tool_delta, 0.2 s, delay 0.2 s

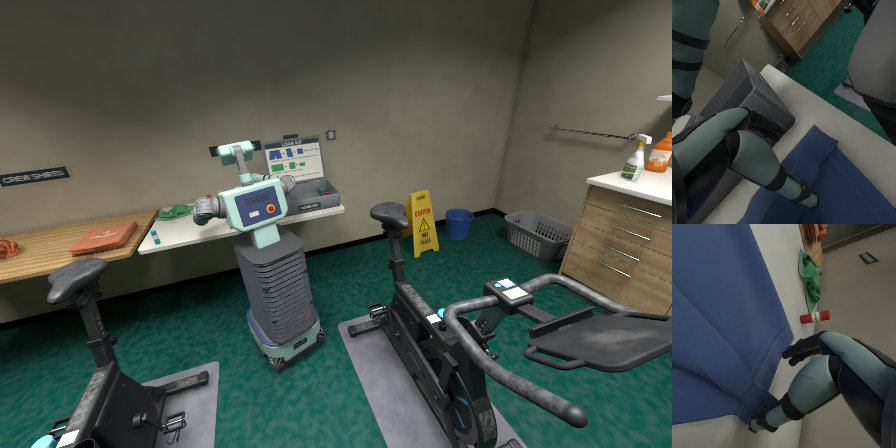R -772 772 2083, -11 90 43, -99 -5 -15, 75, tips 12 -5 104, 18 83 105, 3 83 105. L -564 769 1737, 8 100 2, -96 9 -27, 76, tips 12 5 105, 18 -84 106, 3 -83 105. Base. Camera 822, -4 46 89, 100 8 0

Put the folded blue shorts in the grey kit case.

R498501474503502502501t500499499i500500500m500499500 L481528467498500494499t500500499i500500500m500500500 B500500500
